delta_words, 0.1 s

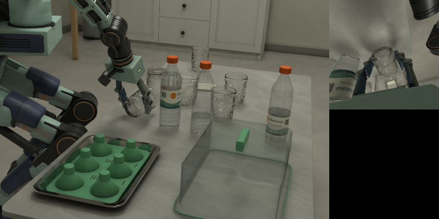R -69 506 1312, 21 90 39, -88 0 47, 71. Base. Camera 1005, 1 37 93, 100 -4 0

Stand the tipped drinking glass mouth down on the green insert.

R up 29 near 11 tipnear 5 ccw 2 tipleft 2 close 8 B500500500
